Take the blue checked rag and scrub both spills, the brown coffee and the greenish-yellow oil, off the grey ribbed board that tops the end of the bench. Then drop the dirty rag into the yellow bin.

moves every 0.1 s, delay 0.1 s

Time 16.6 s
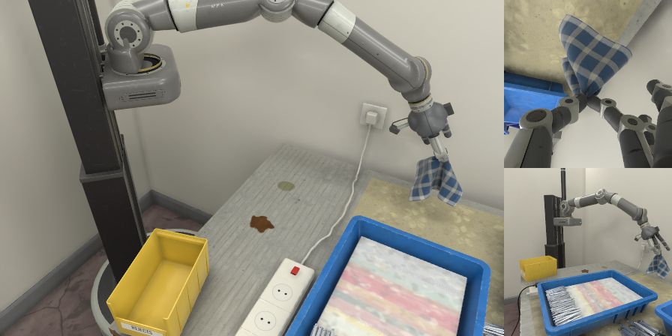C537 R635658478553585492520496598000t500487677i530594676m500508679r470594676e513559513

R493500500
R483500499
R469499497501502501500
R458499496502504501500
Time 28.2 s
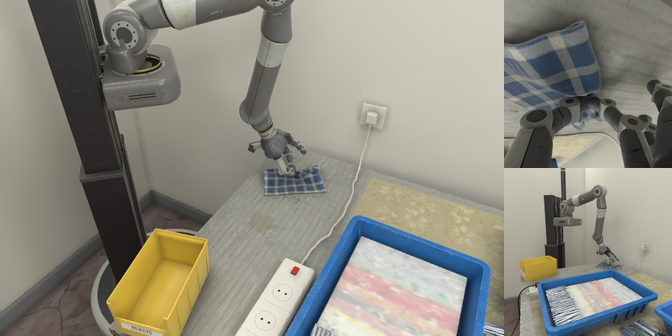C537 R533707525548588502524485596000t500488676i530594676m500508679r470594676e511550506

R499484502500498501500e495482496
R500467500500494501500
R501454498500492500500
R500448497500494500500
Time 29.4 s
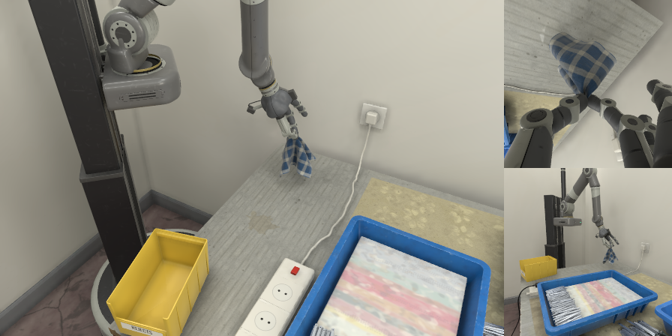C537 R532667523546588506515485598000t500488676i530594676m500508679r470594676e487509503

hold
hold
hold
hold
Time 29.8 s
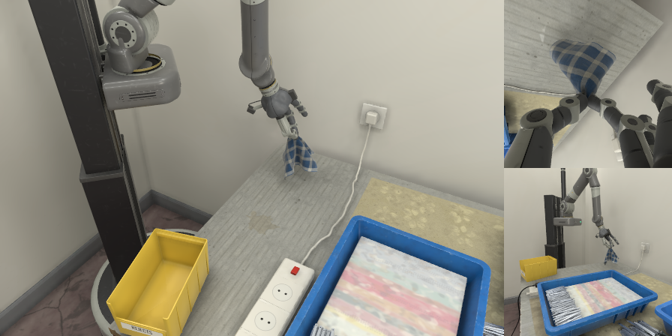C537 R532667523546588506515485598000t500488676i530594676m500508679r470594676e488509503

hold
hold
hold
hold
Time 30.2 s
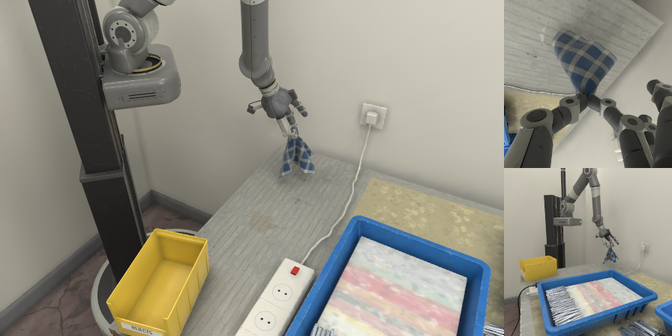C537 R532667523546588506515485598000t500488676i530594676m500508679r470594676e488509503

hold
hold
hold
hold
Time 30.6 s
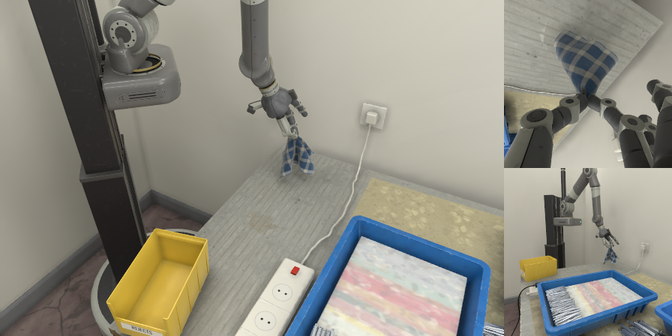C537 R532667523546588506515485598000t500488676i530594676m500508679r470594676e488509503

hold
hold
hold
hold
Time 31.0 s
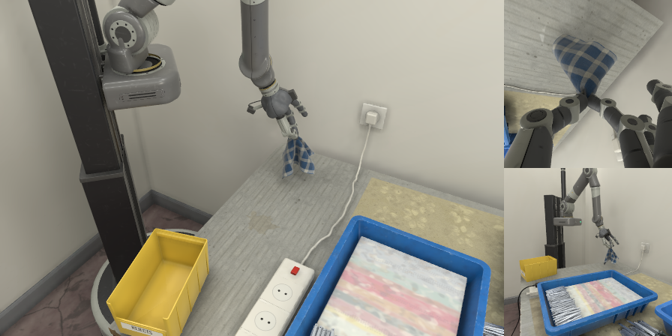C537 R532667523546588506515485598000t500488676i530594676m500508679r470594676e488509503

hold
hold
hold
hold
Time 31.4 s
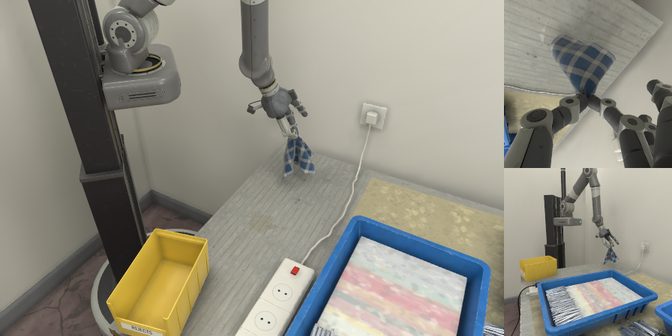C537 R532667523546588506515485598000t500488676i530594676m500508679r470594676e488509503

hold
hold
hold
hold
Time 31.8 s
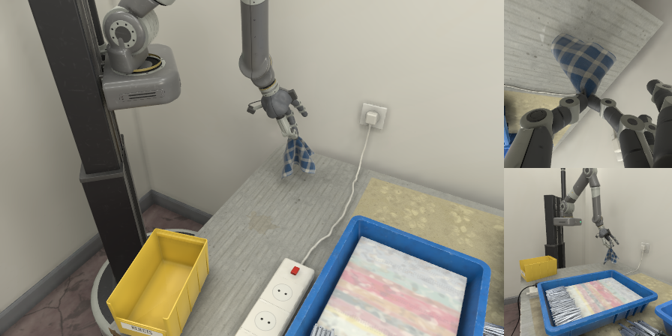C537 R532667523546588506515485598000t500488676i530594676m500508679r470594676e488509503

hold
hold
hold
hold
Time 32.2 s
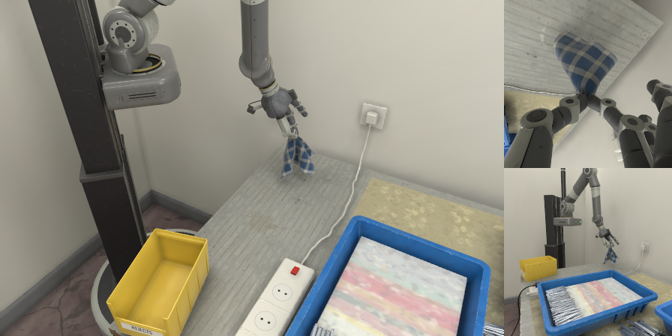C537 R532667523546588506515485598000t500488676i530594676m500508679r470594676e488509503

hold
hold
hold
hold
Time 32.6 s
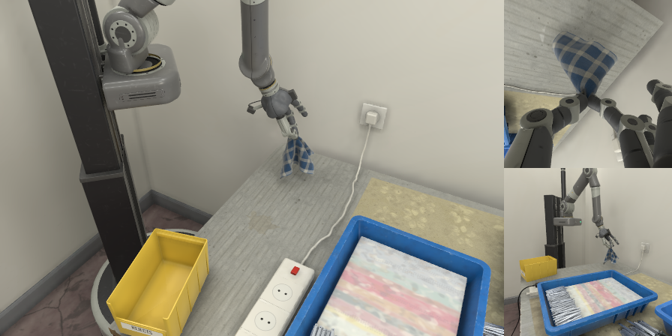C537 R532667523546588506515485598000t500488676i530594676m500508679r470594676e488509503

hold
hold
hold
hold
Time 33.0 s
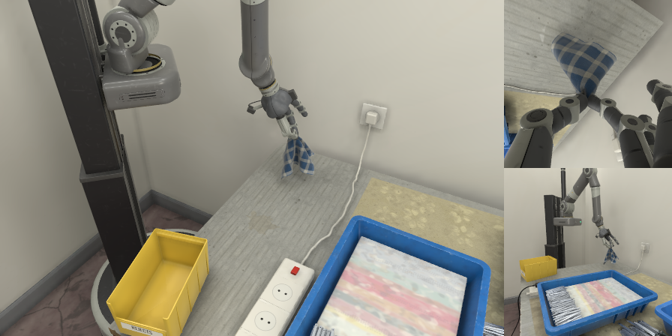C537 R532667523546588506515485598000t500488676i530594676m500508679r470594676e488509503

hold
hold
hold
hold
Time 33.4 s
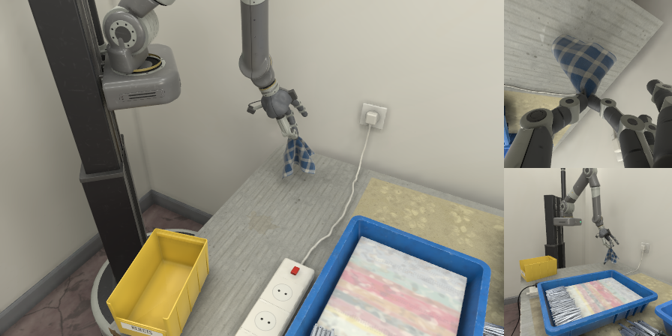C537 R532667523546588506515485598000t500488676i530594676m500508679r470594676e488509503

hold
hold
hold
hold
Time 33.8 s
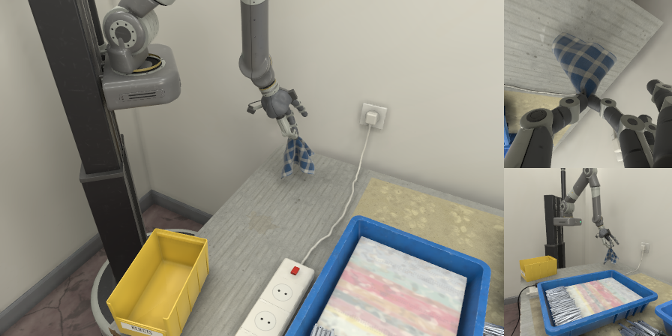C537 R532667523546588506515485598000t500488676i530594676m500508679r470594676e488509503

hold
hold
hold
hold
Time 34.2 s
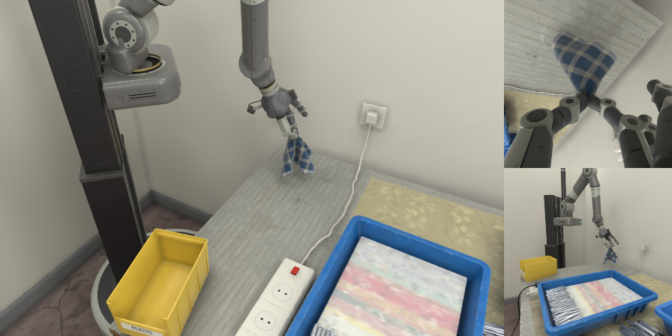C537 R532667523546588506515485598000t500488676i530594676m500508679r470594676e488509503

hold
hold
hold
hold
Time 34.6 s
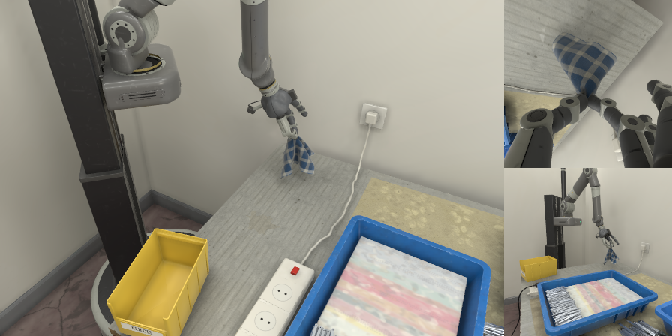C537 R532667523546588506515485598000t500488676i530594676m500508679r470594676e488509503

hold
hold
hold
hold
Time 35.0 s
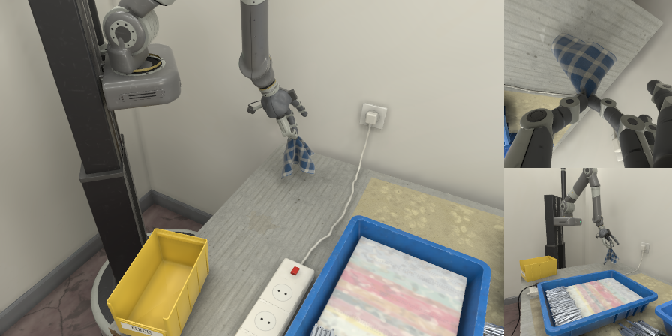C537 R532667523546588506515485598000t500488676i530594676m500508679r470594676e488509503

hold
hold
R500498493500502500500
R499497483500504500500
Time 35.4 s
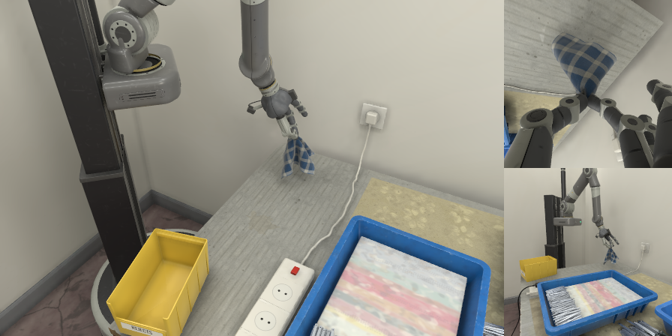C537 R532667523546588506515485598000t500488676i530594676m500508679r470594676e488509503

R498494469500507500500
R497491457500510499500
R495489450500512499500
R493488449499512500500
